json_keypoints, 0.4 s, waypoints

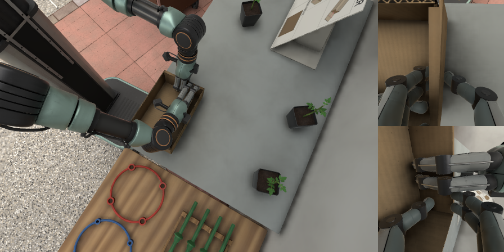R 497 112 53, 2 91 -42, 1 42 91, 24, tips 0 -19 145, 12 22 148, -12 22 148. L 451 133 18, 1 -22 -98, 0 98 -22, 6, tips 0 12 145, 12 -12 146, -12 -12 146. Base. Camera 623 -141 684, -12 22 -97, 88 47 -1
{"right": {"points": [494.9, 2.8, 103.4, 497.1, 102.5, 33.2, 497.4, 121.0, 73.4], "thumb": [0.0, -19.0, 145.3], "index": [11.5, 22.3, 147.7], "middle": [-11.5, 22.3, 147.9]}, "left": {"points": [450.3, 159.8, 135.5, 450.9, 146.3, 15.5, 451.0, 120.6, 21.3], "thumb": [0.0, 11.6, 144.6], "index": [11.5, -11.9, 145.8], "middle": [-11.5, -11.7, 145.8]}, "base": [0.0, 0.0, 0.000]}

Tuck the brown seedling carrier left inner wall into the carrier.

{"right": {"points": [494.2, -13.7, 107.4, 496.8, 88.0, 39.8, 497.6, 105.9, 82.5], "thumb": [0.0, -29.0, 145.3], "index": [11.5, 18.1, 143.0], "middle": [-11.5, 18.4, 142.7]}, "left": {"points": [450.6, 158.9, 131.6, 450.3, 148.4, 10.9, 450.5, 115.2, 18.6], "thumb": [0.0, 16.2, 144.5], "index": [11.5, -16.7, 145.8], "middle": [-11.5, -16.5, 145.8]}, "base": [0.1, 0.0, 0.000]}
